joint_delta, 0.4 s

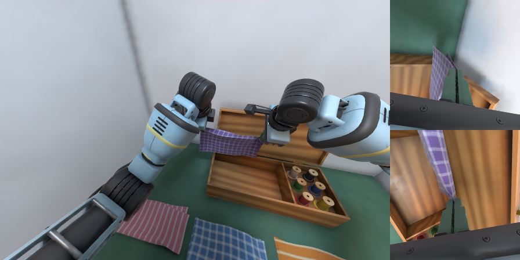R joints 101 47 -62 116 61 -104 -17, 537 -248 247, 46 -12 -88, 85 -23 48, 2. L joints 85 -12 -33 83 15 -112 117, 601 -31 248, 47 -12 -88, 85 -23 48, 2. Torso joints 430. Base. Head 0 38. Camera 188 0 553, 79 0 -62, 0 -100 0

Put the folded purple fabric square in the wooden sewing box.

R481609523506564538427501 L576468395390609538610498 B500500500 E499500
